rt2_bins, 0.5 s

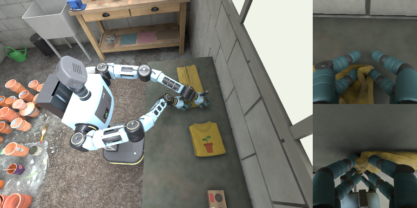R 642 133 828, 72 23 -65, -27 96 4, 12, tips 18 -16 130, 19 12 129, -19 14 130, -19 -14 130. L 773 147 828, 69 9 -72, 11 -99 -2, 16, tips 19 18 130, 19 -14 130, -19 -18 130, -19 15 130. Base. Camera 553 -428 1805, -13 49 -86, 99 7 -11

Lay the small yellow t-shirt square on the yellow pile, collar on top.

0 127 131 128 128 128 128 255 128 144 122 128 105 116 128 105 116 128 151 117 127 132 128 128 128 128 239 128 126 129 128 126 129 128 128 129 128 129 130 128 128 128
